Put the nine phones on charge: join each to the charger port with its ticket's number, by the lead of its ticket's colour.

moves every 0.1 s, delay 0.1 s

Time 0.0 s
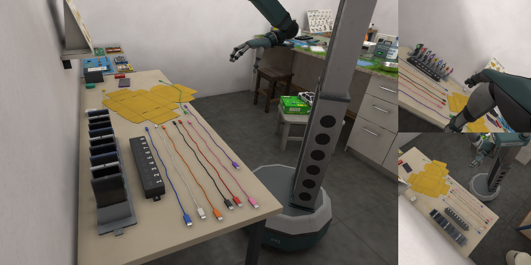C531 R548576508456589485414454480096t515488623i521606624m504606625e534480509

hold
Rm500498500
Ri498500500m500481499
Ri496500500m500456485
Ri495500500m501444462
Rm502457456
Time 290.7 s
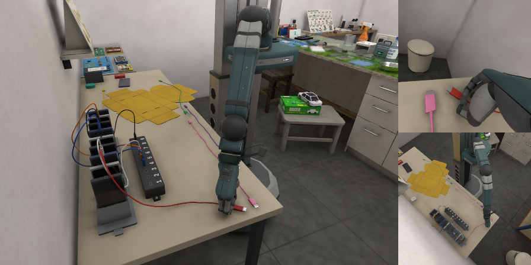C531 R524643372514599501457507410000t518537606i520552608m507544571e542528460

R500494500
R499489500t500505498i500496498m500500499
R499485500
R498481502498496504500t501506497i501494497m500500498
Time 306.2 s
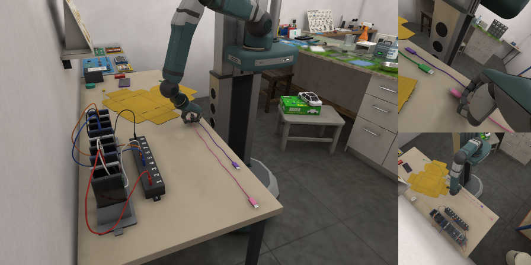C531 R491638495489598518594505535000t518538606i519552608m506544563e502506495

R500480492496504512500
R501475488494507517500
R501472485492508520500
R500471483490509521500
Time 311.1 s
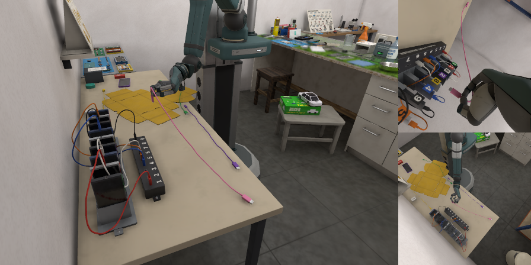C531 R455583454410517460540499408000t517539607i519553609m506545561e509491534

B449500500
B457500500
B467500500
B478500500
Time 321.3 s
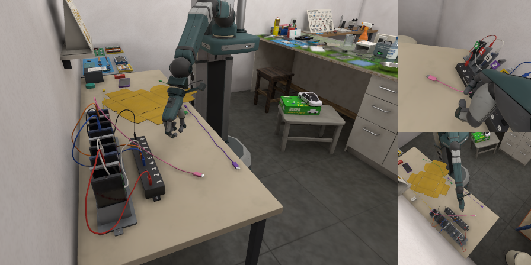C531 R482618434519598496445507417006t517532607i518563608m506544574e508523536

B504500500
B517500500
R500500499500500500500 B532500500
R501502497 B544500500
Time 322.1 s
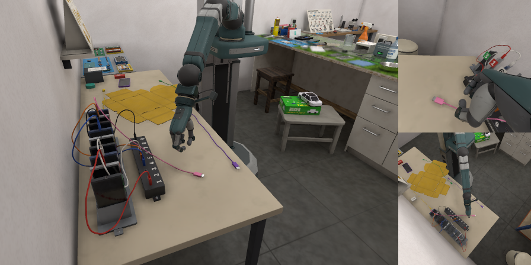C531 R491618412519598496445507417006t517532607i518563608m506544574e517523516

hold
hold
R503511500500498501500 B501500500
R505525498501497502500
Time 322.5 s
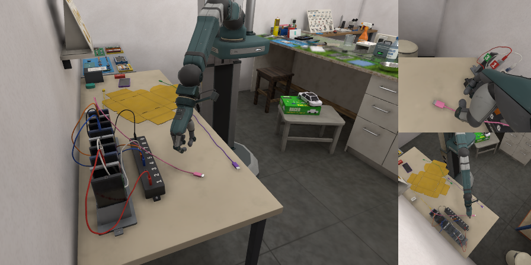C531 R492619411519598496446507416006t517532607i518563608m506544574e518524513

R506534498501496502500
R506535499501496502500
R504532500501497502500
R503528499501498501500
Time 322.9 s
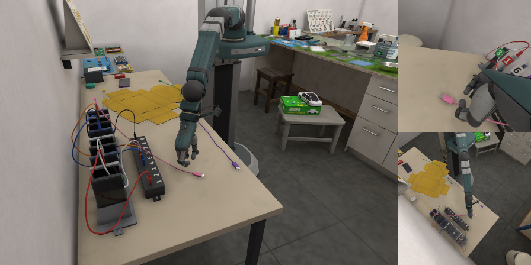C531 R494634410516599499451507413006t517532607i518563608m506544574e519536511

R501522500
R500517500
R500511500
R501507500
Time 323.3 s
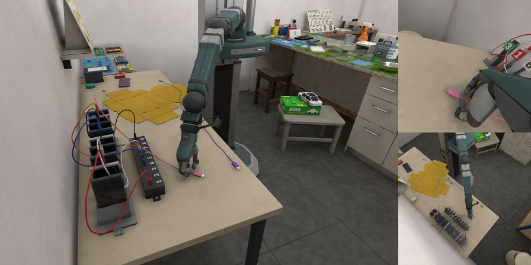C531 R494642410516599499451507413006t517532607i518563608m506544574e519544511

R500503500
hold
R500500500
hold
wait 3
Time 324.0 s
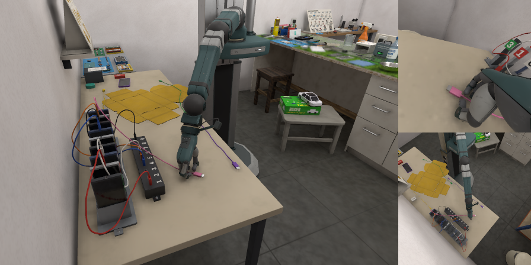C531 R494642410516599499451507413006t517532607i518563608m506544574e519545511

R500500499t500504499i500495500
hold
Rt500504500
Ri500495500
Ri500495500
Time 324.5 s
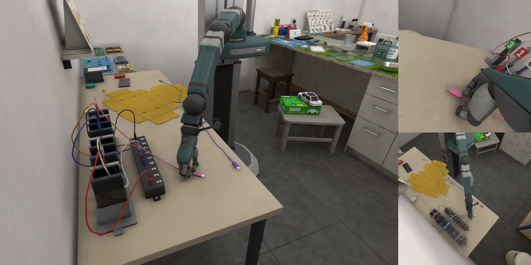C531 R494642410516599499451507413000t517535606i518558608m506544574e519546511

Rt500502500i500495500
Rt500498500i500499500
Rt501506496i501493496m500500499
Rt501509495i502491495m500500497
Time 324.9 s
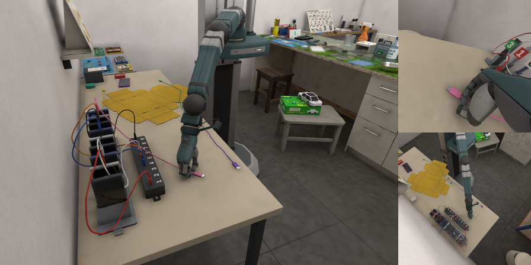C531 R494642410516599499451507413000t517536607i519554608m506544574e519546511

R500499500
Ri502492495m500500497
Rt501510495i501490494m500500497
hold
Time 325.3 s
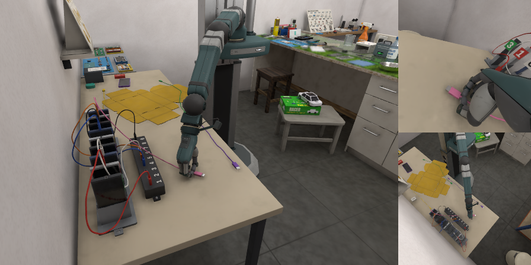C531 R494642410516599499451507413000t517538606i521552608m506544571e519546511

Rt502511494i499490494
Rt503512493i502489493
hold
R500499500t503514492i502488492m500500499
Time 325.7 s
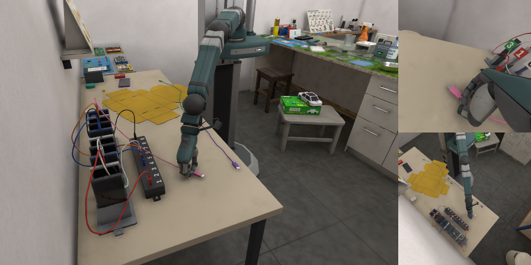C531 R494642410516599499451507413000t516538606i519551607m507544569e519546511

R500498500
R500496500
R500495500t503515491i502487491
R500490500
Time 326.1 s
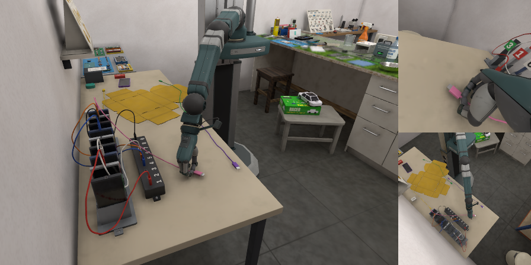C531 R494641410516599499451507413000t516538607i520551607m507544568e519545511

R500485500499499501500t503516490i502486490m500500499
R498480502498495504500
R496477505497490509500t504517489i503485489
R494471507495487513500
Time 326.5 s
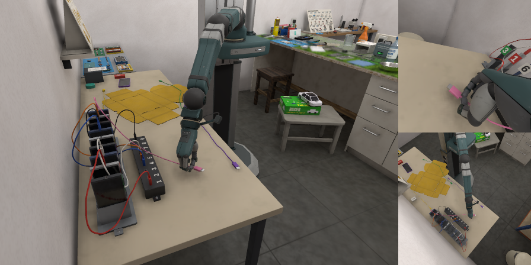C531 R494636410514599498454504411000t516538607i520551607m507544567e519537511

R492468509494485516500t504518488i503484488
R490468511495484518500t504518489i503485489m500501498
R489470512495485519500t504515491i503487491m500500497
R487473513495486520500m500500497
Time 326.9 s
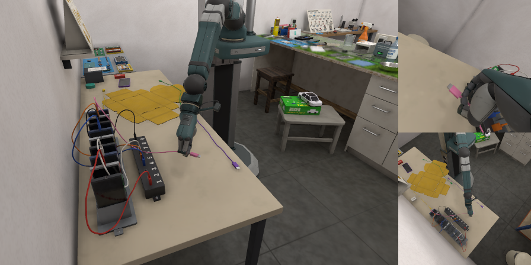C531 R489621414489599489478487403000t516538607i520551607m507544566e518516515

R486476514496487520500m500501498
R484479515496488521500m500501498
R482481516496489522500
R480484518497490523500
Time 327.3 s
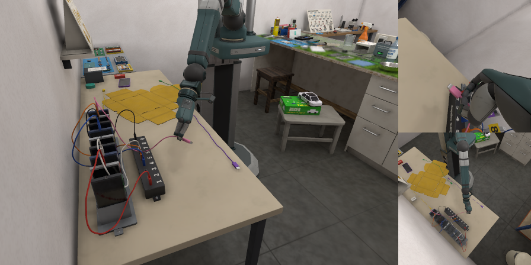C531 R481611419463590477503476403000t516538607i519551607m507545563e517505519

R479487519497491523500
R478488519498492523500
R477489519498493524500
R477489519498494525500
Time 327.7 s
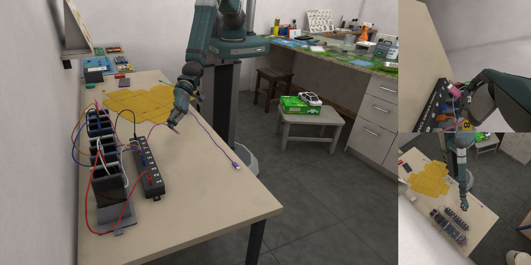C531 R473605426441574468522476405000t516538607i519551607m507545563e515502522

R477490519499495525500t503517490i503486490
R476490519499497525500t503515491i503487491
R477491518500498524500
R478492517500499523500t504517489i503485489
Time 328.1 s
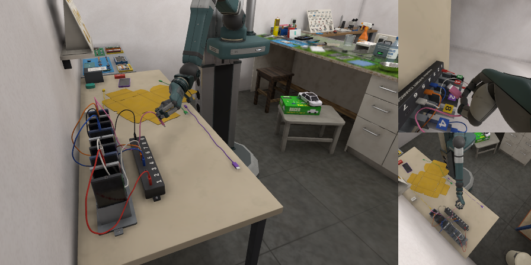C531 R461598434419543460538486408000t516539607i519551608m507545563e510501524

R480492516500500522500t504515491i503487491
R483494513501500518500
R488495509501501512500
R493497505500500506500
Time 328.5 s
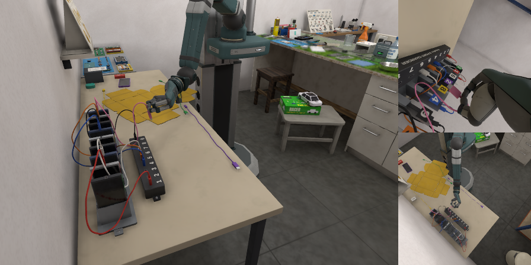C531 R454594440411521459541497409000t516539607i519551608m507545563e508503524

R497500502500500502500
R499500500500500501500
hold
R499502499
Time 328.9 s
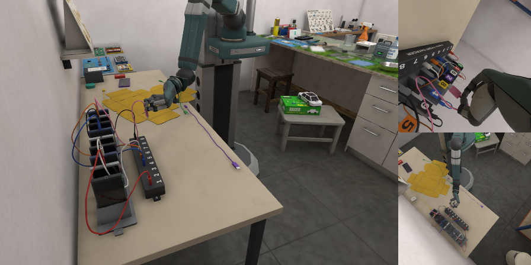C531 R452594441410515460541500409000t516539607i519551608m507545563e507504525

R494513494501500502500
R489524488502500504500
R486534484502500505500
R485538483502500506500t504517489i504485489
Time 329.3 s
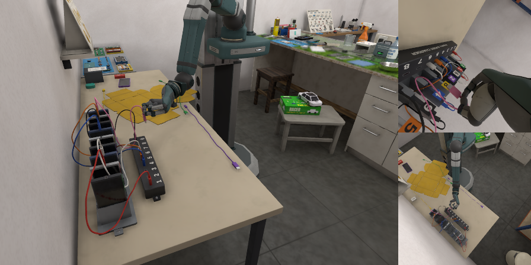C531 R449601437409512460541503409000t516539607i519551608m507545563e504514521

R488537486502500505500t504519487i504483487
R493533490502500503500t505522484i505481484
R497524494t505525482i505479482
R499515497t506527479i506477479
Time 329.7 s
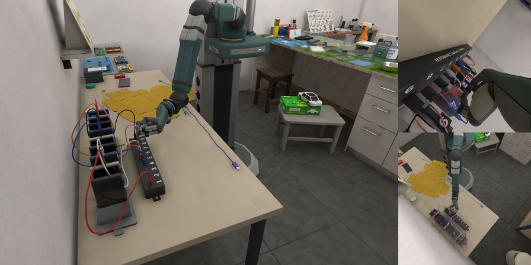C531 R444614432409508460540508409000t516539607i519551608m507545563e502528519

R500508498t505524482i505479482m500501499
Rt504520486i504482486m500501498
Rt504517489i504485489
Rt503515490i503486490
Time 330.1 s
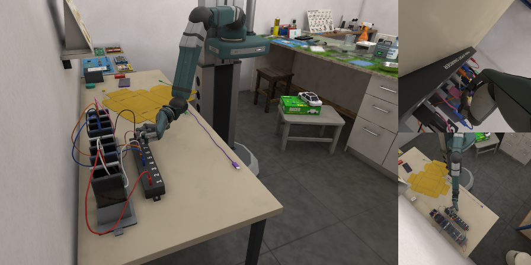C531 R443619431409508460540508409000t516539607i519551608m507546562e502533518

Rm500500501
hold
R500500500499500498500
R501502501498501496500
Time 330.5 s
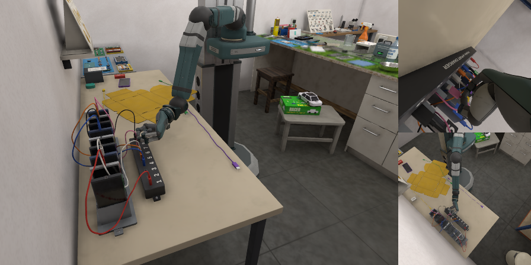C531 R444618431409508460540507409000t516539607i519551608m507546562e502533518

R501503501498501496500m500499501
R500504500
R500504500500500499500
R500504500
